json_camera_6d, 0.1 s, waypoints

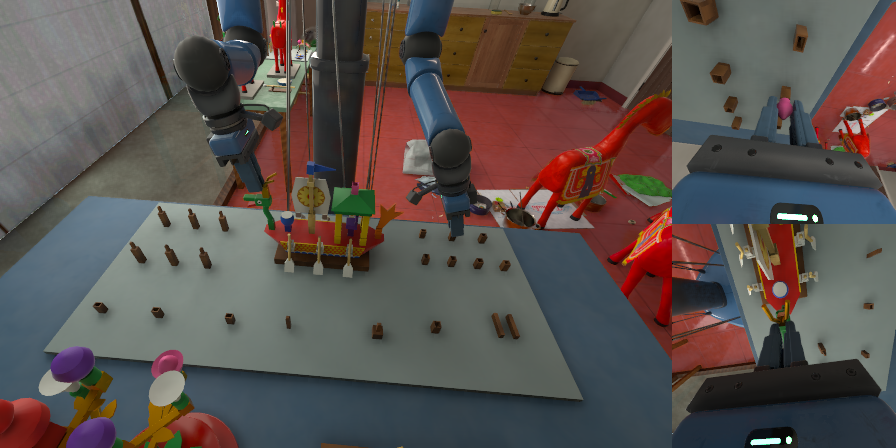R -163 -82 606, 18 71 68, -8 70 -71, 8. L 295 8 738, 31 71 64, 7 -69 72, 21. Base. Camera 560, 4 -72 -69
{"right": {"position": [-0.163, -0.082, 0.606], "rotation": [0.981, -0.072, -0.180, -0.080, 0.696, -0.713], "gripper": 0.008}, "left": {"position": [0.295, 0.008, 0.738], "rotation": [-0.949, 0.177, 0.260, 0.071, -0.686, 0.725], "gripper": 0.021}, "base": [0.000, 0.000, 0.000]}

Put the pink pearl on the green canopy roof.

{"right": {"position": [-0.163, -0.081, 0.607], "rotation": [0.982, -0.068, -0.177, -0.081, 0.695, -0.714], "gripper": 0.021}, "left": {"position": [0.295, 0.004, 0.735], "rotation": [-0.951, 0.171, 0.257, 0.071, -0.689, 0.721], "gripper": 0.015}, "base": [-0.001, 0.001, 0.000]}
